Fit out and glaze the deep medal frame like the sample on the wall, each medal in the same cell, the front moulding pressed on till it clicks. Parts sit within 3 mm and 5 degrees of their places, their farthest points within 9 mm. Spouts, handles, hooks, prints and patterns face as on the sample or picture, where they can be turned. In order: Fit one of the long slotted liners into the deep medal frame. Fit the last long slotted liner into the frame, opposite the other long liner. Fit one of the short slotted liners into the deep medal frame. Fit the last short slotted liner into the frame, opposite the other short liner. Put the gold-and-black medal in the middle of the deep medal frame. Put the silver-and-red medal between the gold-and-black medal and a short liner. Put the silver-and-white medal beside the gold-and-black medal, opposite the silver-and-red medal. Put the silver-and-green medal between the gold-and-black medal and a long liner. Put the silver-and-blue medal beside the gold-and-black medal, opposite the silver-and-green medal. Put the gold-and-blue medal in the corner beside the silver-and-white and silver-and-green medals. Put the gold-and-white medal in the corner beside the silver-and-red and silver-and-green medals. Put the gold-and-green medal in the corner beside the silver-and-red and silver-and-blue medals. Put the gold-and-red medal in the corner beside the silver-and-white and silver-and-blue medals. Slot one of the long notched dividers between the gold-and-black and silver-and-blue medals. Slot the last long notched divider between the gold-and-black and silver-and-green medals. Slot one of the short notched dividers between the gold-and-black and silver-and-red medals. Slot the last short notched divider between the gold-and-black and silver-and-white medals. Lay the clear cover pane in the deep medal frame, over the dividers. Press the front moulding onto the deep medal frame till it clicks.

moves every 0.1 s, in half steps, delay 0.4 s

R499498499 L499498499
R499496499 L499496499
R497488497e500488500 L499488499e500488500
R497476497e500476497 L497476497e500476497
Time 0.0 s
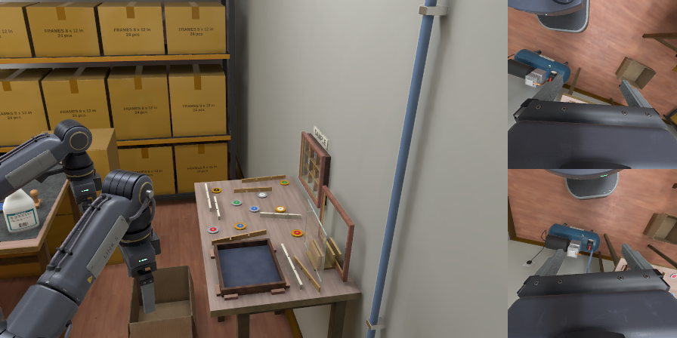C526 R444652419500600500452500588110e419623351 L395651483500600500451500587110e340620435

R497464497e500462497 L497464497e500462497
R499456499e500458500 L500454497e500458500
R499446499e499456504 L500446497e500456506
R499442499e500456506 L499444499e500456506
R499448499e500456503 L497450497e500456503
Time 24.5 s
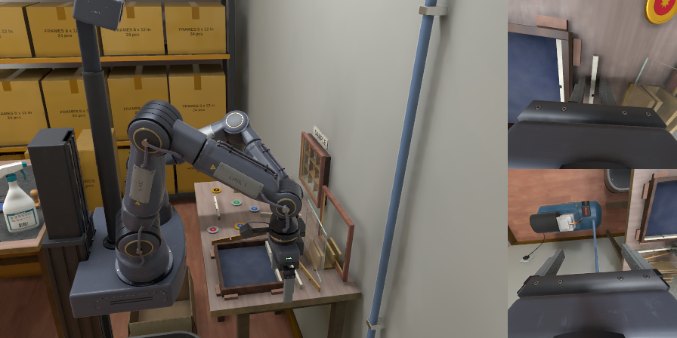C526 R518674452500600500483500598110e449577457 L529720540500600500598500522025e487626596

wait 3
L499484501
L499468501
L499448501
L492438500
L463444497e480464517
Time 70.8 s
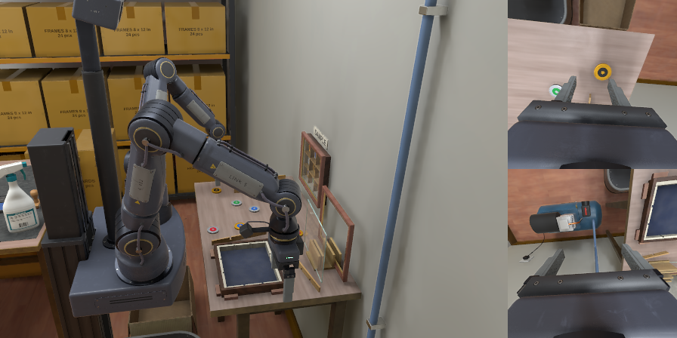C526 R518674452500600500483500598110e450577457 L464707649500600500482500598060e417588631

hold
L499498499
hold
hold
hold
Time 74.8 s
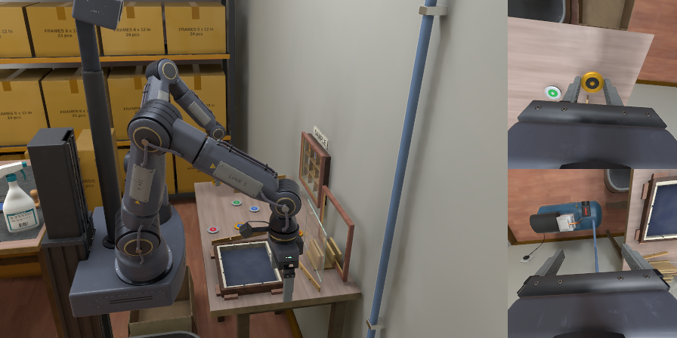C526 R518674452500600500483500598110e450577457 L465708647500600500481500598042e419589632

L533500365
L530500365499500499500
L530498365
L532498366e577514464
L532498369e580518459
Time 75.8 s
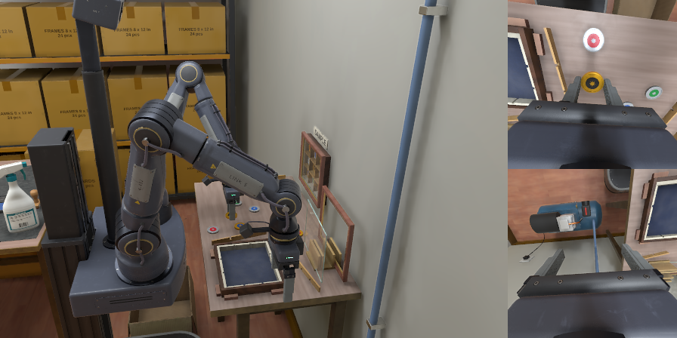C526 R518674452500600500483500598110e450577457 L483708579500600500482500598042e446588617

L530498370
L530500376
L524506399
L517512425
L508520462
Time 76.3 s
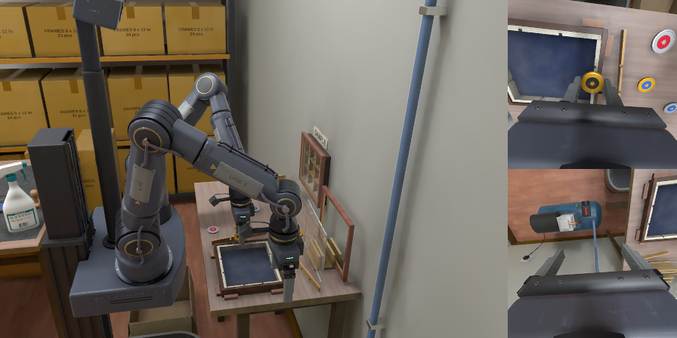C526 R518674452500600500483500598110e450577457 L492708545500600500481499598042e465594597

L503524486
L500516500
L499506501
hold
hold
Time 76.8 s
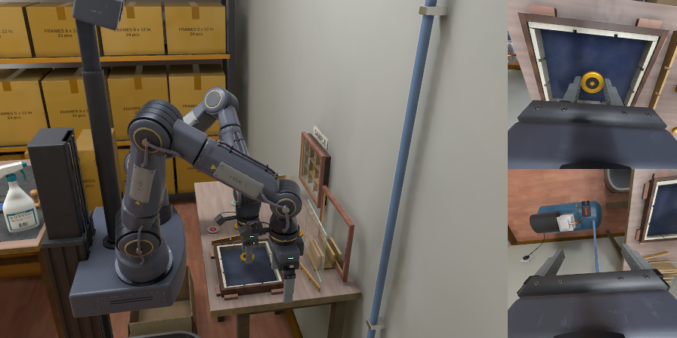C526 R518674451500600500483500598110e450577457 L497711525500600500481500598042e474601580

hold
hold
L499498504
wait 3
L497508503
L497518503
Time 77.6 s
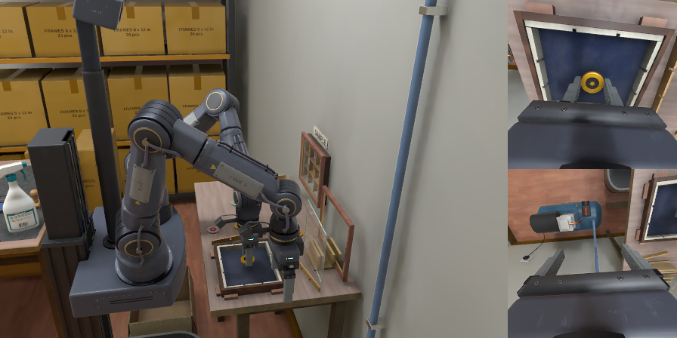C526 R518674451500600500483500598110e450577457 L498713525500600500481500598042e475602579

L497526503
L497526500500502500500
L497520500e511518497
L499514501
L499508501
L499502501500500500510
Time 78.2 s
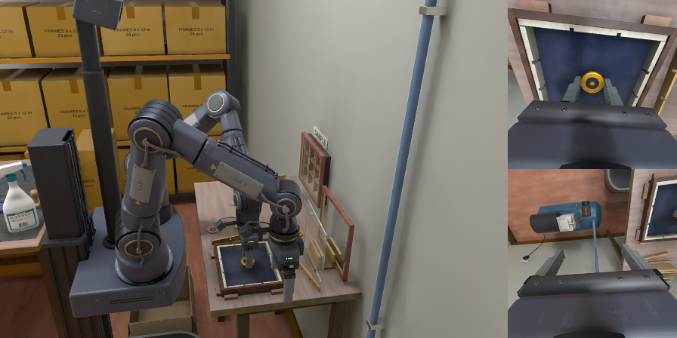C526 R518674452500600500483500598110e450577457 L497716525500600500481500598042e476603578

L499500501500500500508
hold
hold
hold
hold
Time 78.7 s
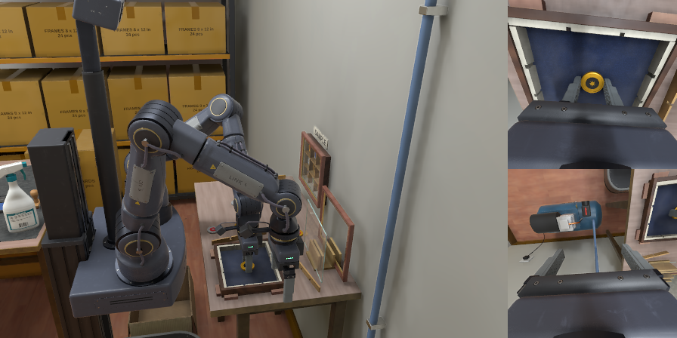C526 R518674452500600500483500598110e450577457 L497720525500600500482500598042e478606578

L499498501500500500460
L499498501500500500460
L499498501499500499490
L499498501499500499490
L499498501500500500490
hold
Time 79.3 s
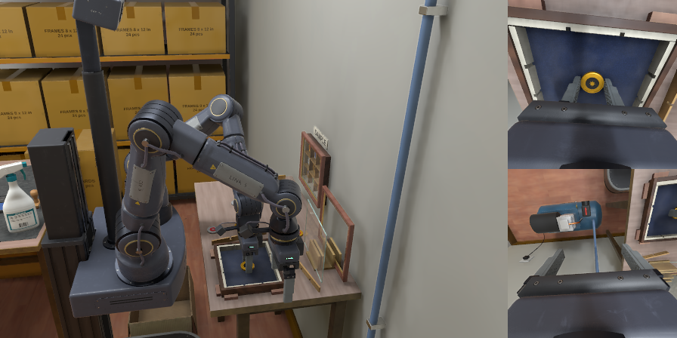C526 R518674452500600500483500598110e450577457 L497720525500600500482500598044e478606578

hold
hold
hold
hold
L497498500
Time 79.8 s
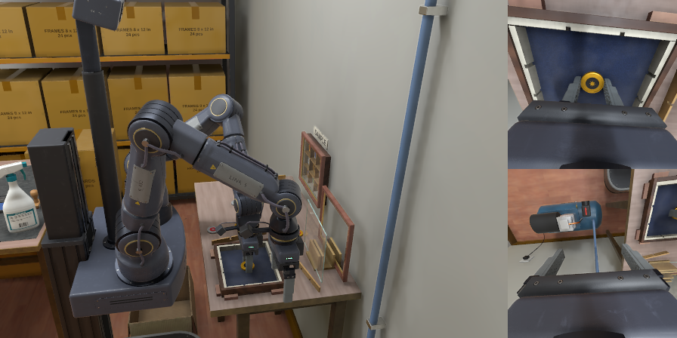C526 R518674452500600500483500598110e450577457 L498720525500600500482500598042e478606578

L497496497
hold
L499500499
hold
L499500501500500500510
L499498501499500499508
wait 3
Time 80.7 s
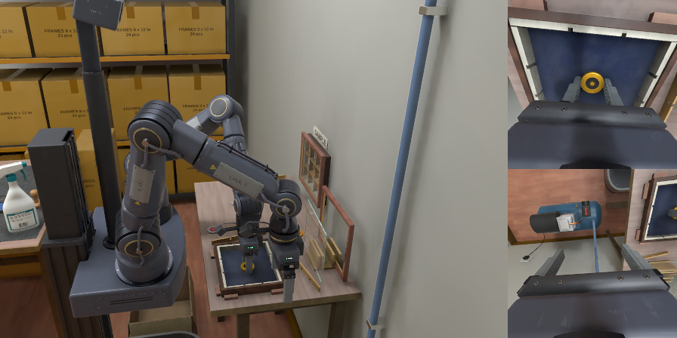C526 R518674452500600500483500598110e450577457 L497720524500600500482500598042e478606577

hold
hold
hold
L496484501
L496468501500498500500
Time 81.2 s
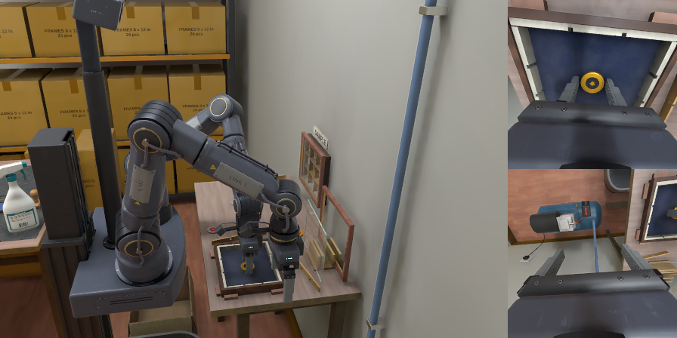C526 R518674452500600500483500598110e450577457 L498720524500600500482500598050e478606577

L499448501500496500500
L496440507500490500510
L483444531500476500500
L464458560500460500500
L446478591500450500500
L438494608500448500500e444454560
L432500616501446501500e438458563
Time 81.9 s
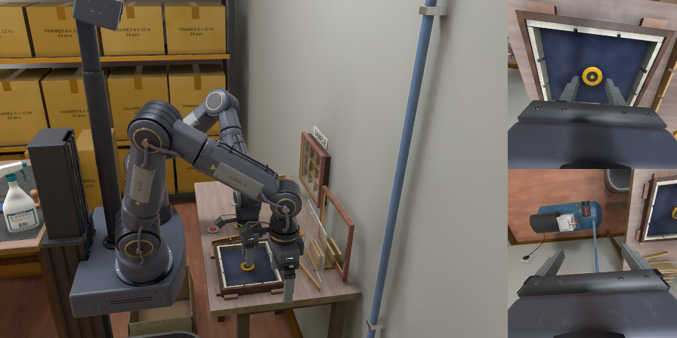C526 R518674451500600500483500598110e450577457 L497711525500600500479500598050e474601580

L433500615501448501500e434462558
L432502616500448500500
L432502616500448500500
L438504605500452500500
L448508590501456501500
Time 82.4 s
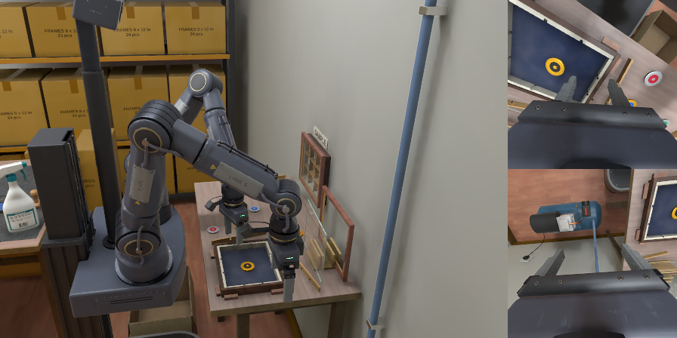C526 R518674452500600500482500598110e450577457 L484705547500600500441500581060e460588593

L464522563501462501500
L478536538500468500500
L488538517500476500500
L493532507500484500500
L497518500
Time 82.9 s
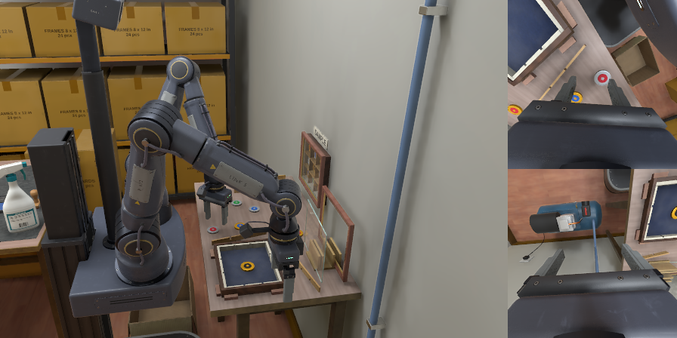C526 R518674452500600500483500598110e450577457 L468707574500600500412500548060e442581604

hold
L500500500
hold
L499502501
L499512499
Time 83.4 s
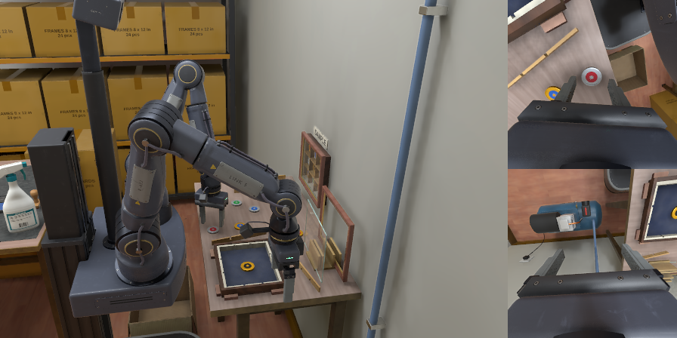C526 R518674452500600500483500598110e450577457 L465714579500600500405500530060e448583602

L499522499
L499528499
L499528501e539516474
L499518501
hold
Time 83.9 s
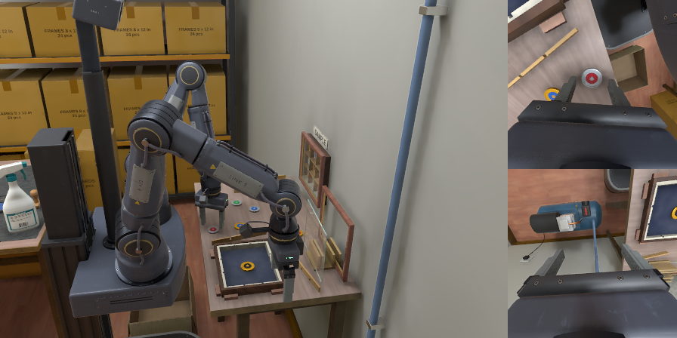C526 R518674452500600500483500598110e450577457 L465716579500600500405500531060e450583600

hold
L497498500500500500460
L497498500500500500460
L499500499500500500460
hold
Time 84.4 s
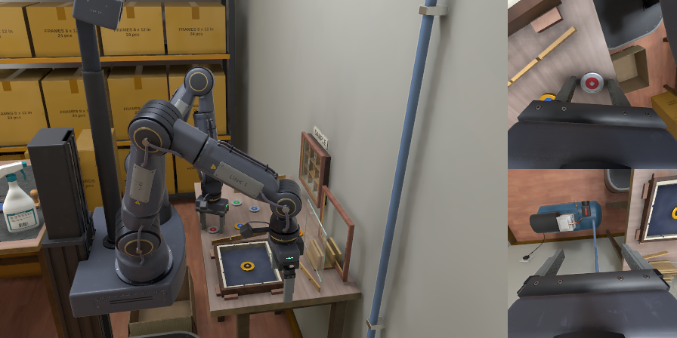C526 R518674452500600500482500598110e450577457 L465721579500600500405500531060e457586595

L499500501500500500460
L499498501500500500490
L499498501500500500490
L497500500500500500490
hold
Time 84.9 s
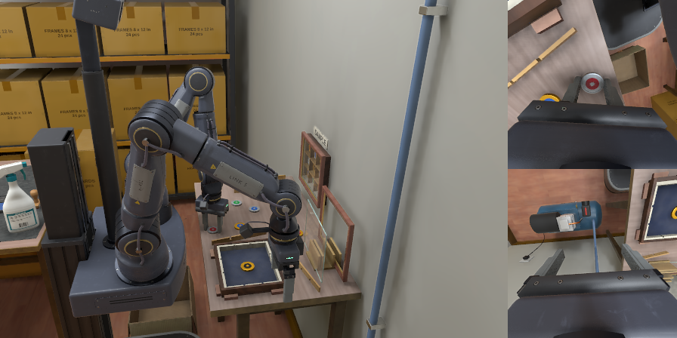C526 R518674452500600500483500598110e450577457 L465721578500600500405500531042e457586595

hold
hold
hold
hold
hold
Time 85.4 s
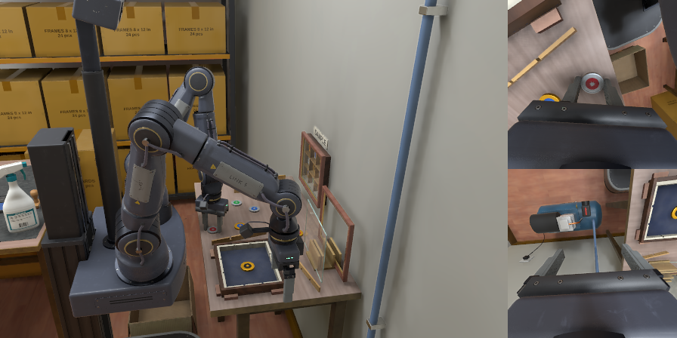C526 R518674452500600500483500598110e450577457 L465721579500600500405500531042e457586595

hold
L499500499
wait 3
L499484501
L500466500
L500444500
L503432489500498500500
L522448451
L542472409500498500500
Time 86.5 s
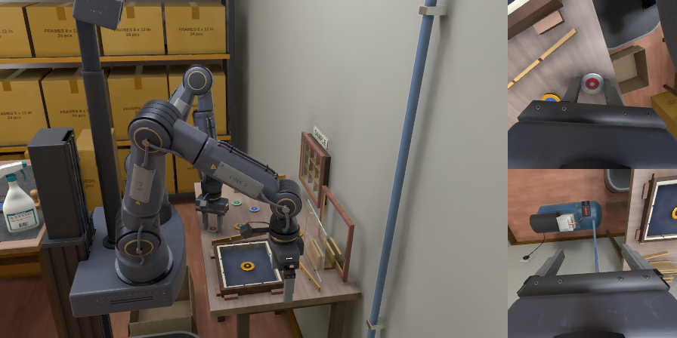C526 R518674452500600500483500598110e450577457 L466719578500600500405500531042e456586596

L555494382500498500500
L560498375e566524427
L557500375499498499500e563530427
L558498374499498499500e558534424
L558498376499496499500e551536423
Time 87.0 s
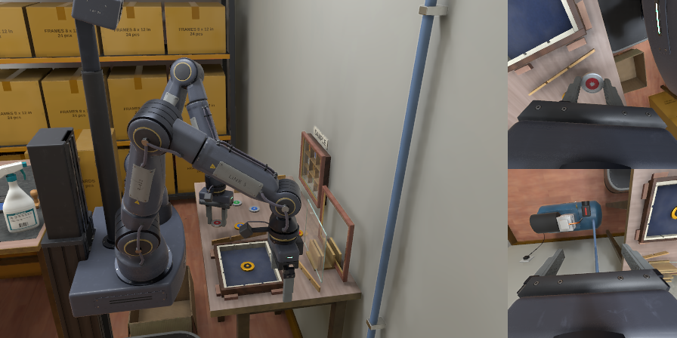C526 R518674452500600500483500598110e450577457 L472708566500600500404500529042e447581600

L558498376e546540421
L557500381499498499500e542544423
L555500385499498499500e538546424
L545504406e529544435
L532510433499498499500e522538451
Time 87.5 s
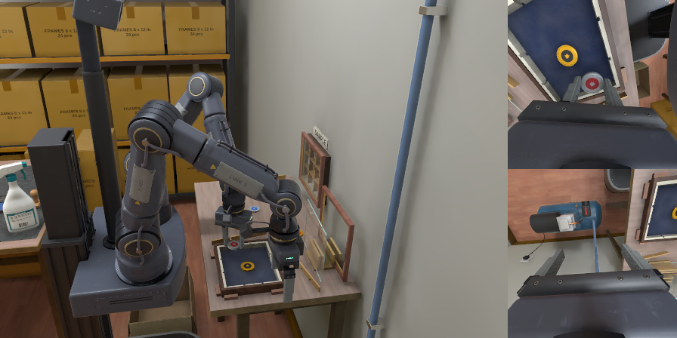C526 R518674452500600500483500598110e450577457 L488708534500600500404499527042e462589581

L517520463
L507526485
L500518497
L499506501
hold
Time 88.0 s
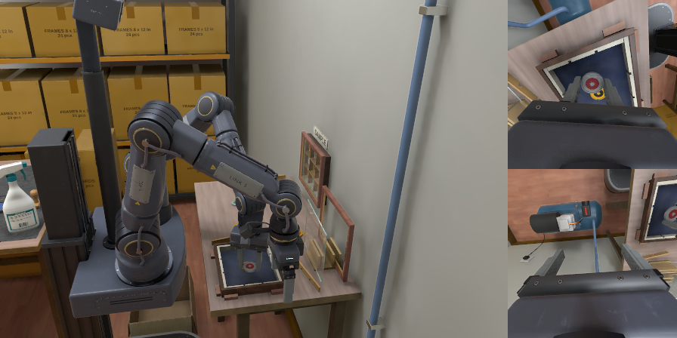C526 R518674451500600500483500598110e450577457 L500710509500600500403500525042e471600563

hold
hold
hold
L499496501
hold
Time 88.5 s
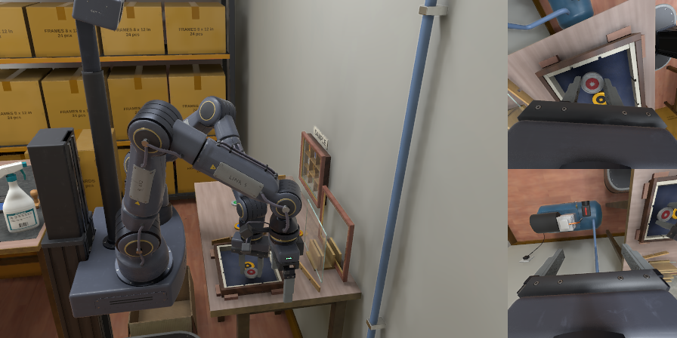C526 R518674452500600500483500598110e450577457 L500713508500600500403500525042e473603561

hold
L497498503
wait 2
L497508500
L499518499
L499526499
L500524497
L497520497
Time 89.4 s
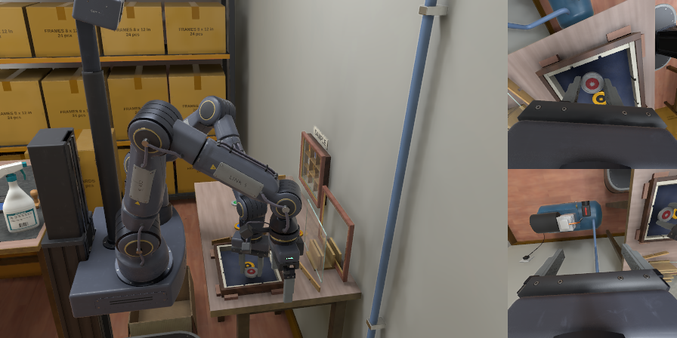C526 R518674452500600500483500598110e450577457 L500713509500600500403500525042e473602561

L499514499
L497508500
L499502501500500500510
L499500501500500500505
hold
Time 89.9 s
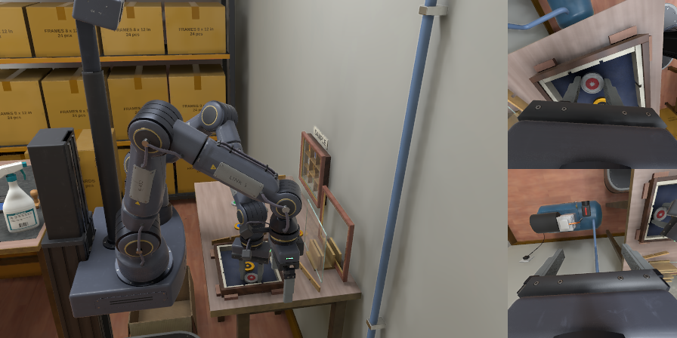C526 R518674452500600500483500598110e450577457 L501718508500600500403500525042e474606558

hold
hold
hold
hold
hold
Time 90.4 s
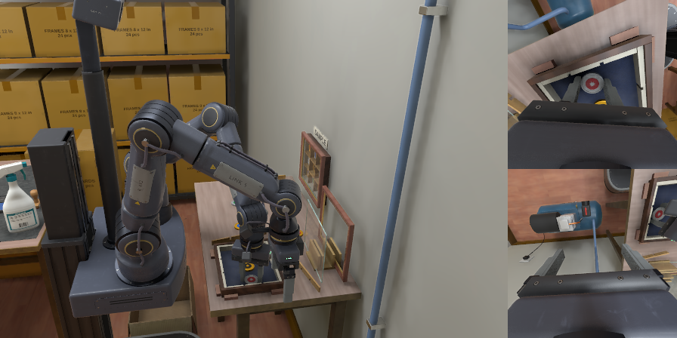C526 R518674452500600500483500598110e450577457 L501720508500600500403500525049e475606558

L497482503
L497464503
L497444500
L498436507500502500513
L502446542500504500500e488468551
L507462585500506500500e492470575
L511480618500508500500e492472589
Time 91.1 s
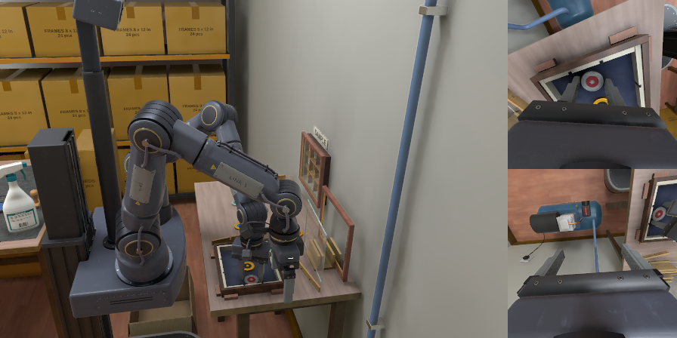C526 R518674452500600500483500598110e450577457 L501717508500600500403500525047e474604559

L511492629500510500500e489478592
L511500635500510500500e486484592
L511500635501508501500e482488590
L512500639501508499500e476490590
L511500637501508499500e475494586
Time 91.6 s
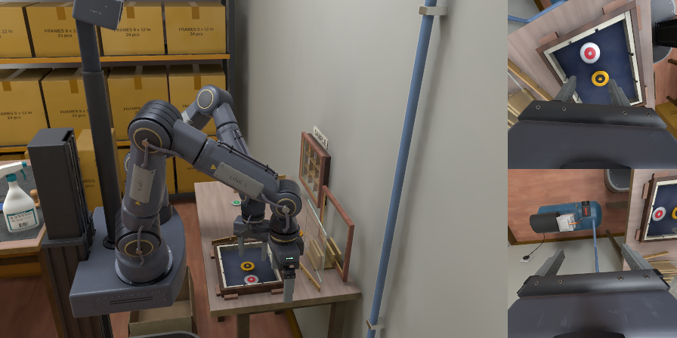C526 R518674452500600500483500598110e450577457 L502705519500600500404500528060e470596573

L511500637500508500500
L512500636501508501500
L511500637501508501500
L512500639500508500500
L512500636500508500500
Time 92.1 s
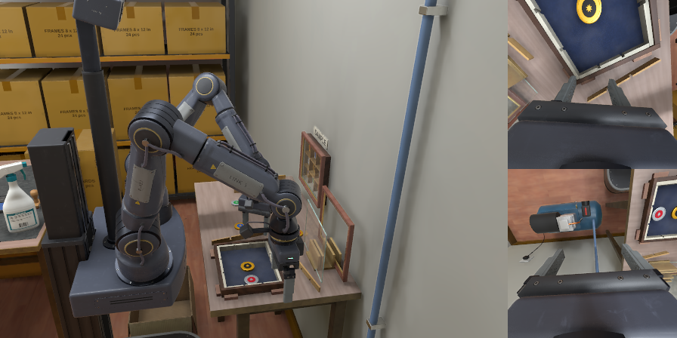C526 R518674452500600500483500598110e450577457 L504705553500600500407501536060e464592597

L512500633501510499500e471516562
L512500636501510499500
L511500635500508500500
L511500635500508500500
L511500635500508500500
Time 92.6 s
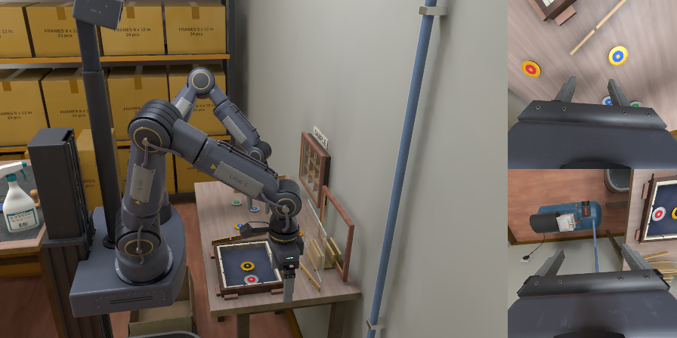C526 R518674452500600500483500598110e450577457 L507706589500600499410500543060e455593615

L511502623503508500500
L511506612503508500500
L507520576501508499500e502534534
L504534550
L501538521500504500500
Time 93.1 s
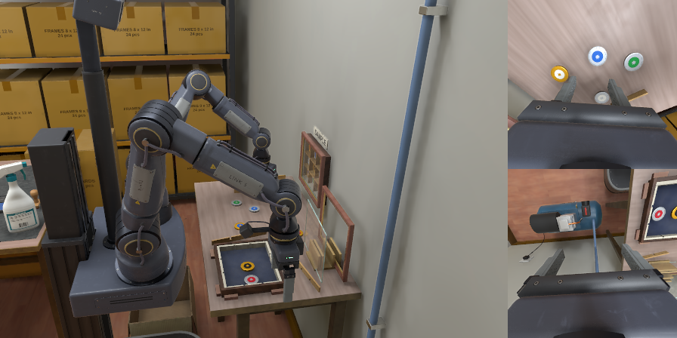C526 R518674452500600500483500598110e450577457 L510706627500600499414500550060e449598629

L500532506
L499520499
hold
hold
hold
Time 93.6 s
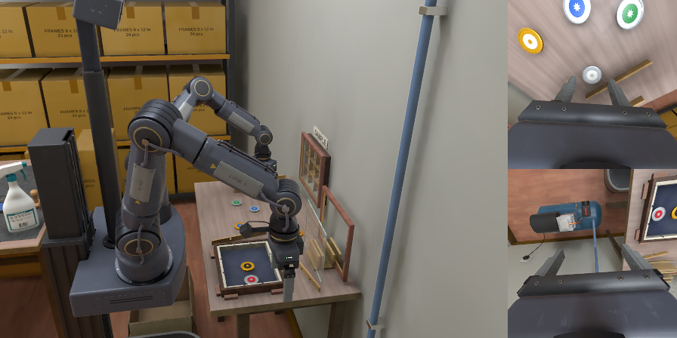C526 R518674452500600500483500598110e450577457 L512712645500600500416500555060e450606636

hold
hold
hold
L497498497
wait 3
L499512499
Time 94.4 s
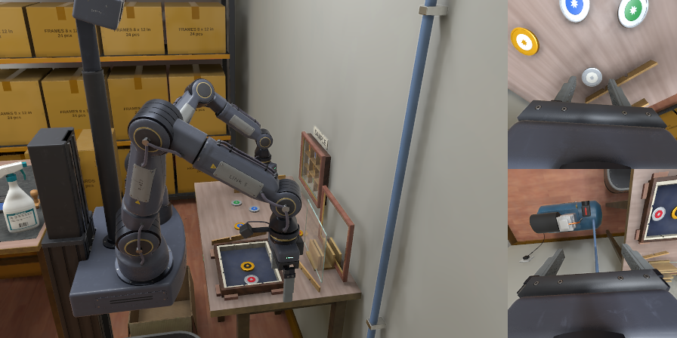C526 R518674452500600500483500598110e450577457 L512715645500600500417500555060e451608636

L500524497500502500500
L500530497
L500526500
L497516500
hold
hold
